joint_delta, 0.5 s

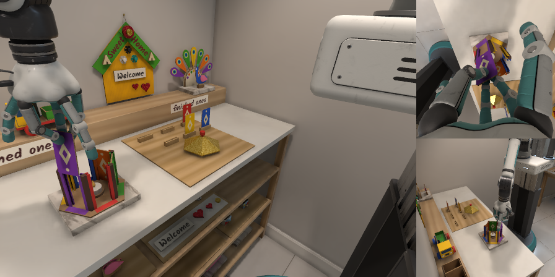R joints -29 50 90 -5 39 105, 582 278 211, 4 -4 -100, 31 -95 5, 1, tips 0 -4 144, 90 -29 144, 5 9 147, -7 9 148, -89 -29 145. Torso joints 885. Base. Camera 138 480 435, 43 -78 -46, -86 -51 6

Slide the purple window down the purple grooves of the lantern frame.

R481503488443530560499t499507496i500500500m492489492r509488492l500500500 B500500500
